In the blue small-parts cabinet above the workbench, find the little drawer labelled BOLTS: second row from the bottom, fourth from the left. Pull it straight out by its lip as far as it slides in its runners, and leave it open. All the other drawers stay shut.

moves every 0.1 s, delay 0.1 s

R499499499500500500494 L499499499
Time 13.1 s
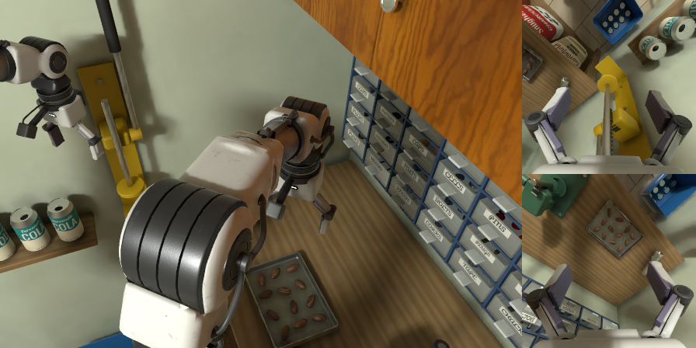C544 R515653377500600500408500540096e484577306 L401653427500600500408500540096e371577356

R505502500500499496500
R513506501500496490488
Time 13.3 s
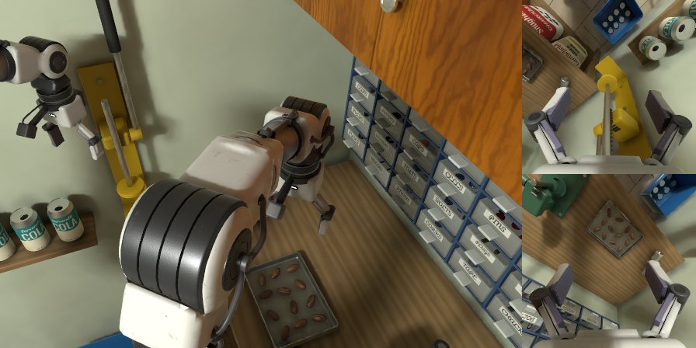C544 R515652377500600500408500540090e484577306 L401653427500600500408500540096e371577356

R523511503499493483500
R531514505499491477490
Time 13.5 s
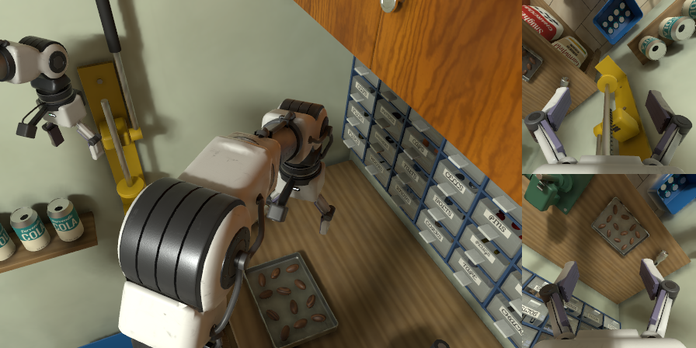C544 R518654377507600500408507538080e484578307 L401653427500600500408500540096e371577356

R537516506499490473500
R539516507499490472490
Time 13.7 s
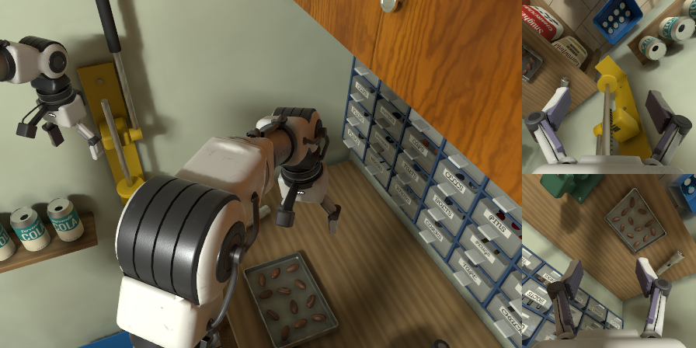C544 R524657379522598500408521532071e483578309 L401653427500600500408500540096e371577356

R539515507499489471500
R539515508499489471490
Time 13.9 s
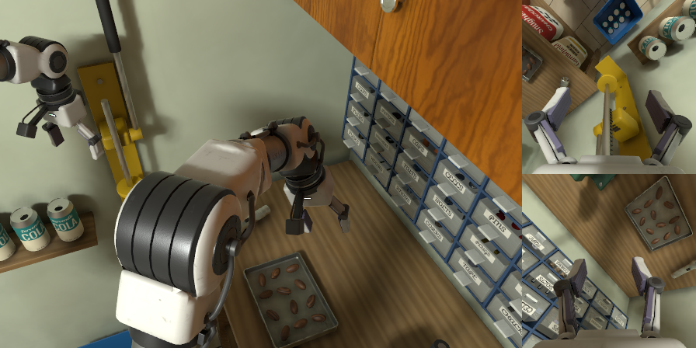C544 R532660380539592501411537526061e482579311 L401653427500600500408500540096e371577356

R539514508500489471500
R538514508500489471491
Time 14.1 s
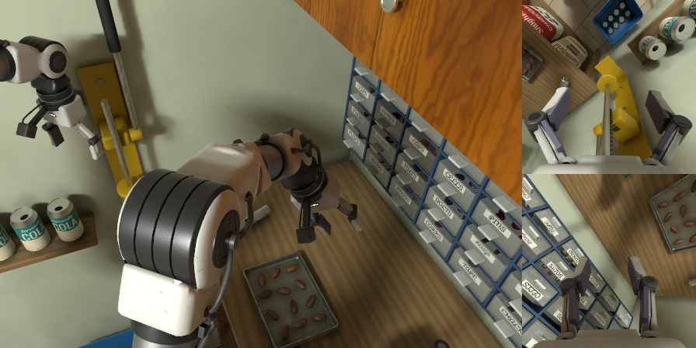C544 R539663382555584504417553519051e481581314 L401653427500600500408500540096e371577356

R538513508500489471500
R538513508499489471490
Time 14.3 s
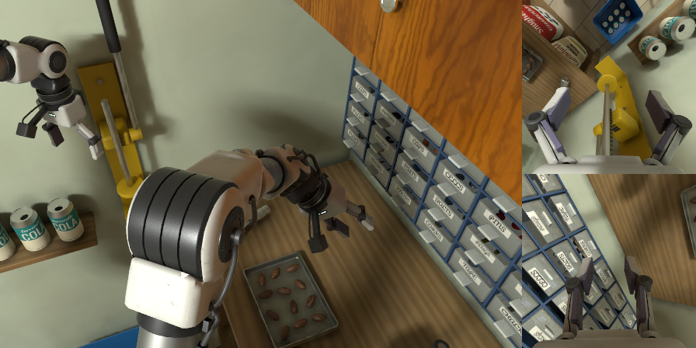C544 R547666384568572509427567514042e482583317 L401653427500600500408500540096e371577356

R538513508499489471500
R538512509499489471500 L500500498
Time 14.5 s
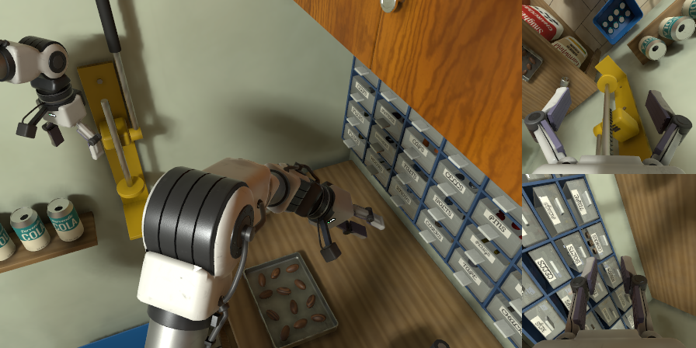C544 R554668386579559513439579509032e484586320 L401653427500600500408500540096e370577356

R538511510500489471500
R538510511500489471500
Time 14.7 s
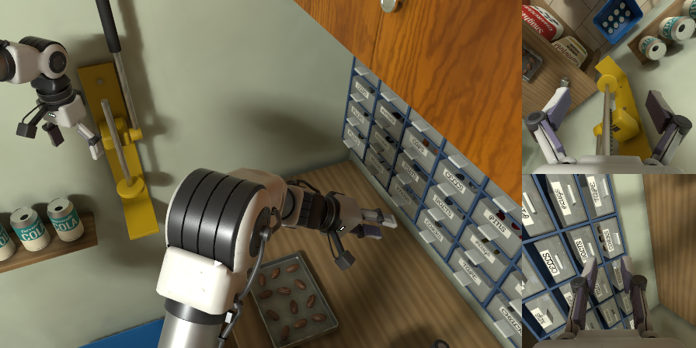C544 R561671388588545519454589505032e489590324 L401653427500600500408500540096e370577356

R537508510500489472500
R535506510500490474497
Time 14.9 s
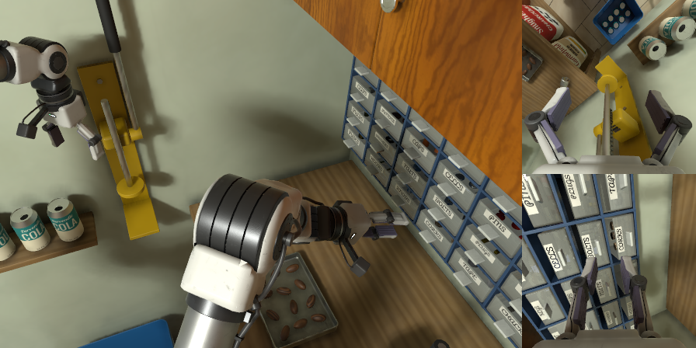C544 R568673390593528525470595502032e495596327 L401653427500600500408500540096e371577356

R530504508500491477497
R523501507500493481497
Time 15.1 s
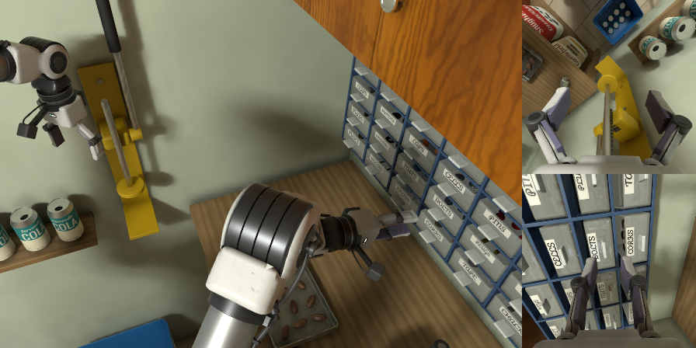C544 R575674392594514531485599500029e502603330 L401653427500600500408500540096e371577356

R514499504500495487500
hold
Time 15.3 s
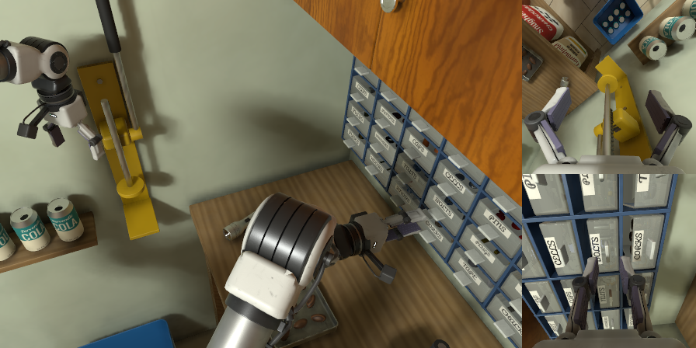C544 R579675394594503535496600500029e508608331 L402653427500600500408500540096e371577356

L498499499
hold
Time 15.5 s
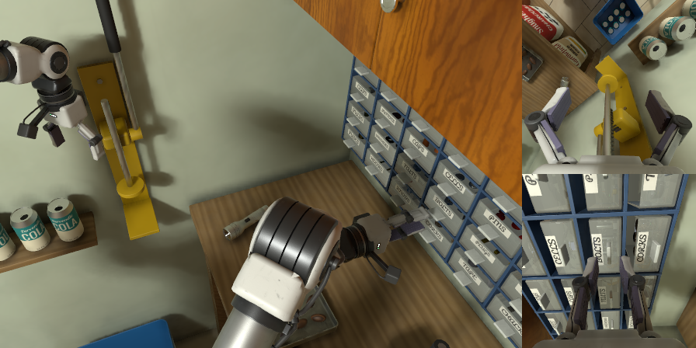C544 R580674394593500536500600500029e510610331 L402653427500600500408500540096e370577356

R499499499
R502500500
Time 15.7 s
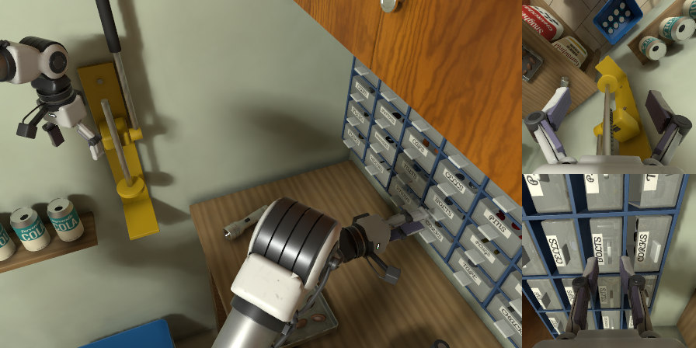C544 R580674394593500536500600500029e510611331 L401653426500600500408500540096e371577356

R509501502
R516501505
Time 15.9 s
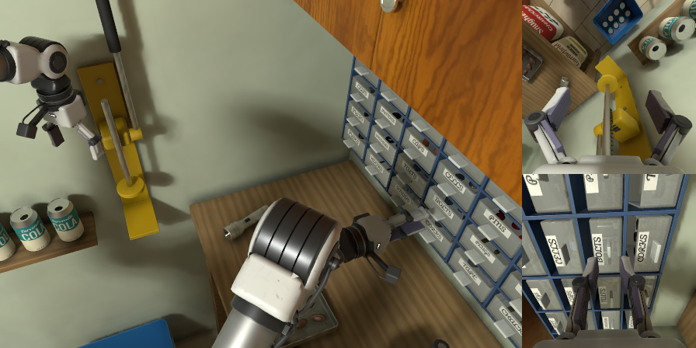C544 R580675394593500536500600500029e510611331 L401653427500600500408500540096e371577356

R519500507
R518499506
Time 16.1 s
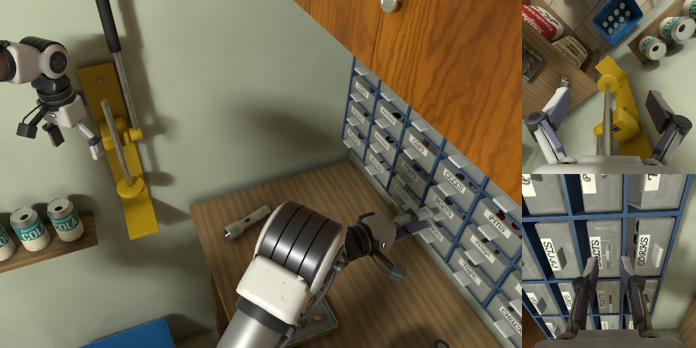C544 R584675396593500536500600500029e512612331 L401653427500600500408500540096e371577356

R512499503
R506499501500500500471
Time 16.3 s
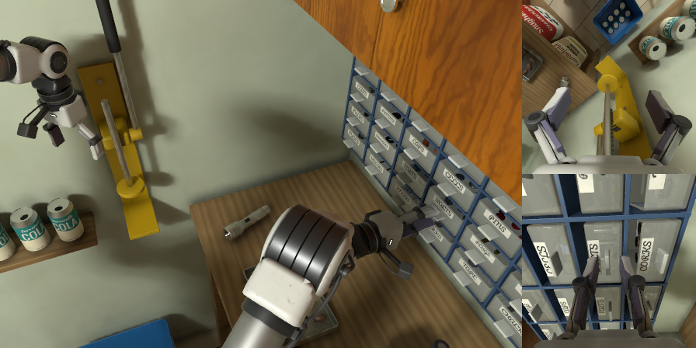C544 R588675397593500536500600500029e514614331 L402653427500600500408500540096e371577356

R502498500
R500498500
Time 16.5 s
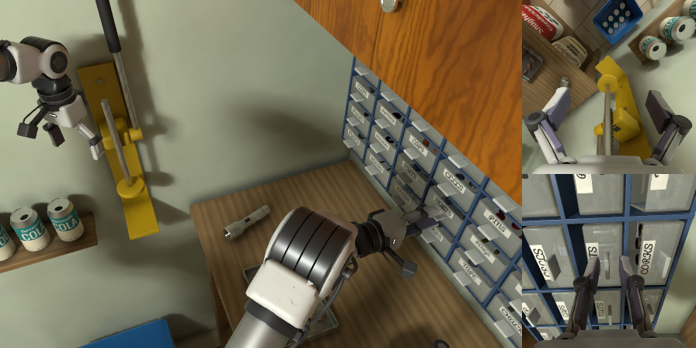C544 R589675398593500536500600500020e515615331 L402653427500600500408500540096e370577356

R500499500
hold
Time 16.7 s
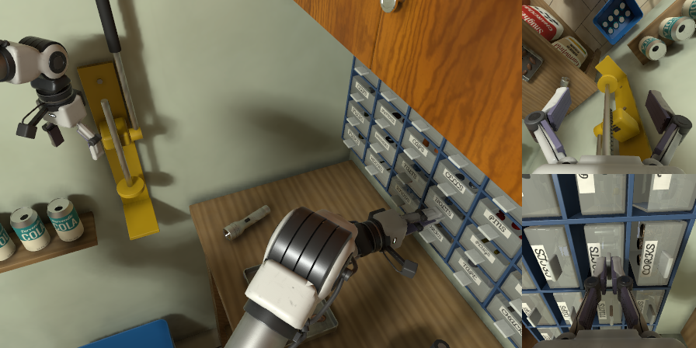C544 R589675398593500536500600500005e515615331 L401653426500600500408500540096e371577356

hold
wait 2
R494501497
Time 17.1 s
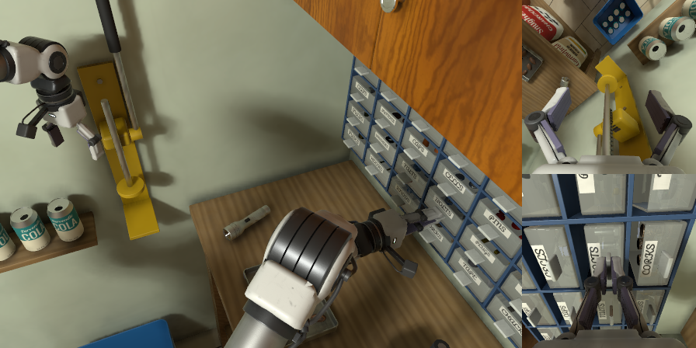C544 R589675398593500536500600500005e515615331 L401653426500600500408500540096e371577356

R488501495
R478501492
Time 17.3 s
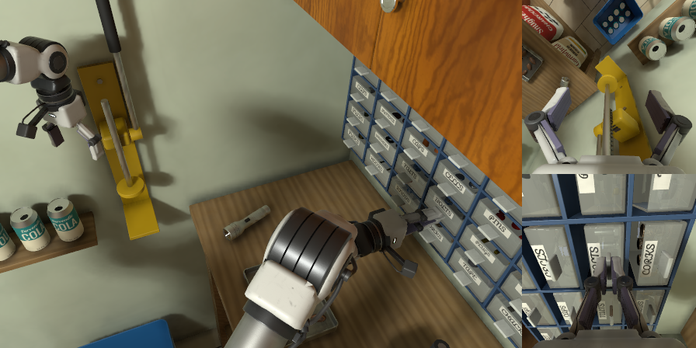C544 R589675397593500536500600500005e515615331 L401653427500600500408500540096e371577356

R470501489
R465501487
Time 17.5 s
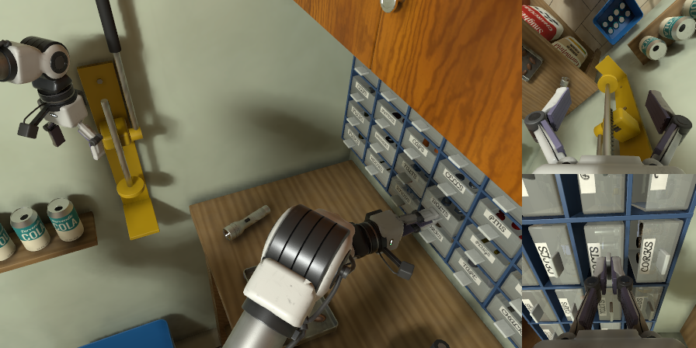C544 R586675396593499536500600500005e513614331 L402653427500600500408500540096e371577356

R463501486
R464501487
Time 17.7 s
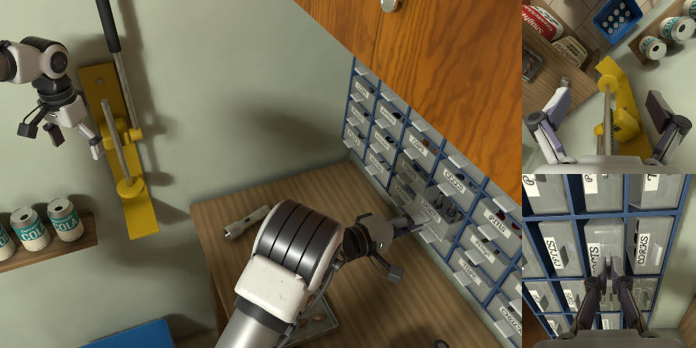C544 R580675394593499536500600500005e510611331 L402653426500600500408500540096e371577356

R466501487
R472501489
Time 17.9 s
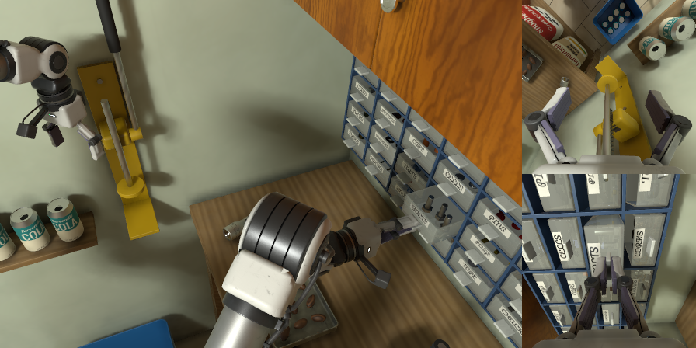C544 R573675392593499536500600500005e506608332 L401653426500600500408500540096e371577356

R477501491
R482501493
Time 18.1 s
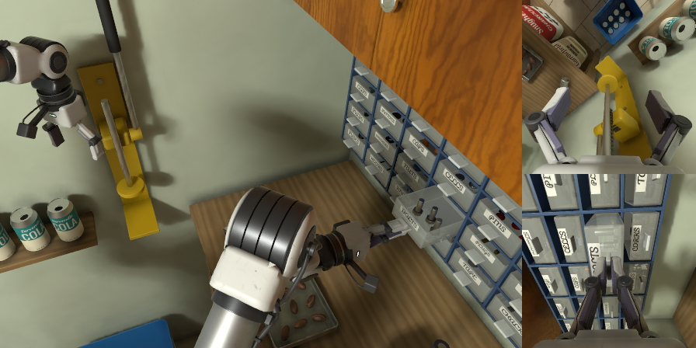C544 R568675390593500536500600500005e502607333 L401653427500600500408500540096e371577356

R486501495
R491501496
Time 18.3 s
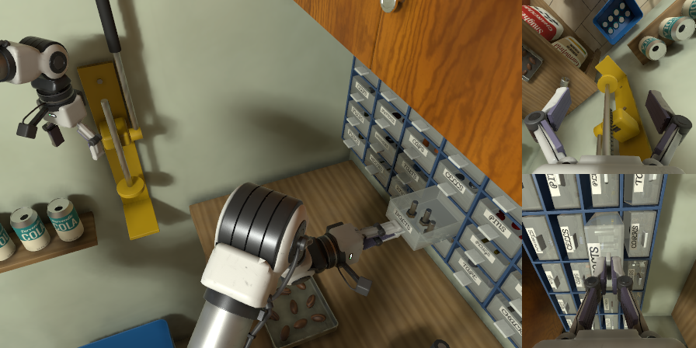C544 R565675388593500536500600500005e499606333 L401653427500600500408500540096e371577356

hold
hold
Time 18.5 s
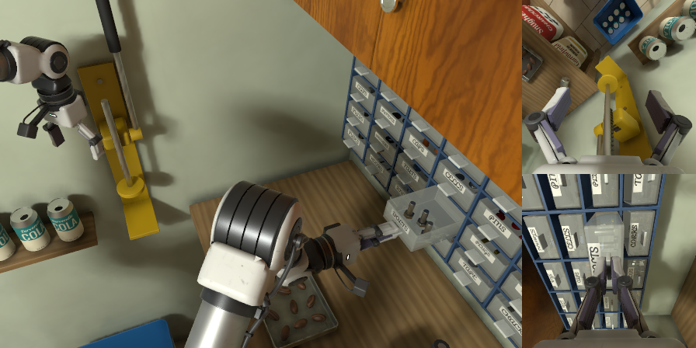C544 R564675388593500536500600500005e498605334 L402653427500600500408500540096e371577356

hold
R494501497500500500539
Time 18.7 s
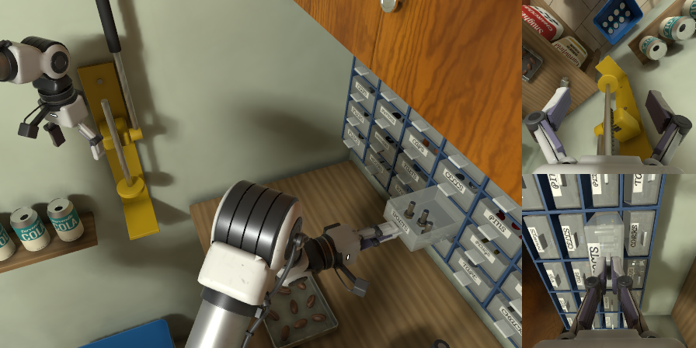C544 R564675388593500536500600500005e498605334 L402653427500600500408500540096e371577356

R493501497
R492500497
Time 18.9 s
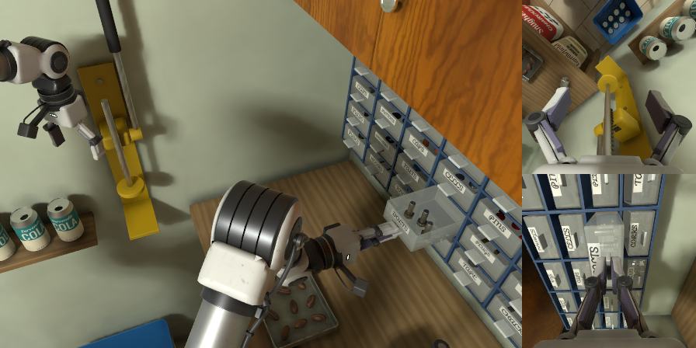C544 R564675388593500536500600500008e498605334 L402653427500600500408500540096e371577356

R493499497
R488499495
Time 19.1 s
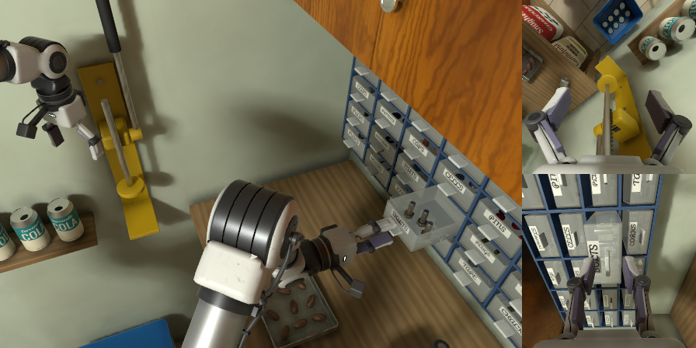C544 R562675387593499536501600500046e497605334 L401653426500600500408500540096e370577356

R480499492
R468499488
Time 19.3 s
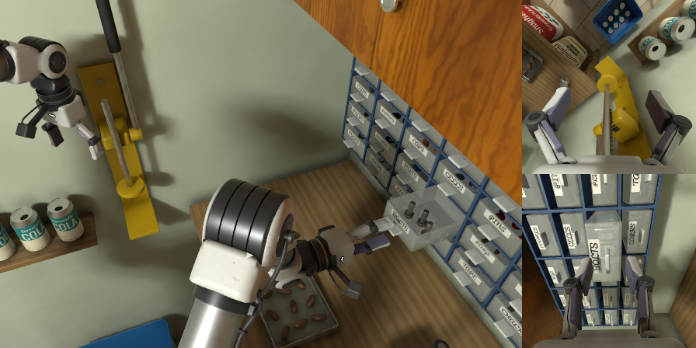C544 R561675387593500536500600500045e495605334 L401653427500600500408500540096e371577356

R461499485
R463499486
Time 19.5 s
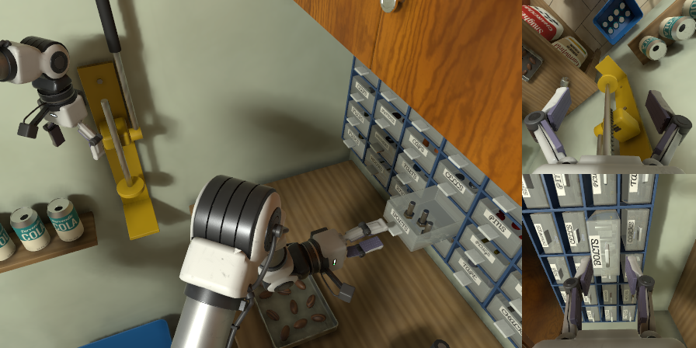C544 R556675385593500536500600500045e490603335 L402653427500600500408500540096e371577356

R471498489
R485499493
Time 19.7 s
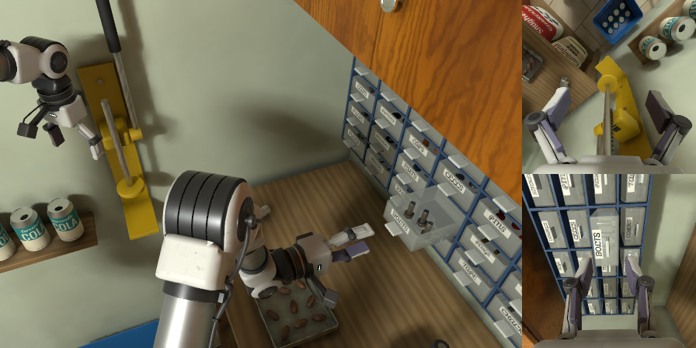C544 R548675382593500536500600500045e482602337 L401653427500600500408500540096e371577356

hold
hold
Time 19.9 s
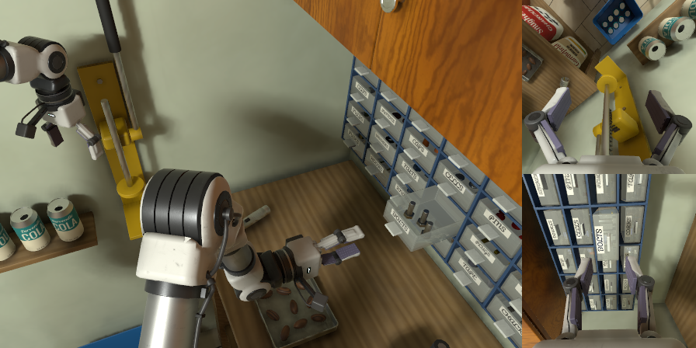C544 R544675381593499536501600500045e477602337 L401653427500600500408500540096e371577356

hold
hold
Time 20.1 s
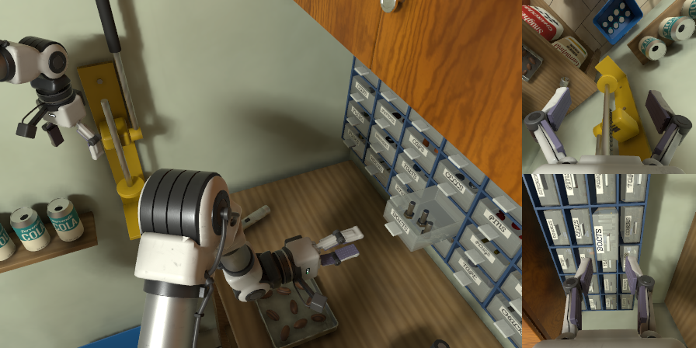C544 R545675381593500536500600500045e477602338 L401653427500600500408500540096e371577356

hold
hold
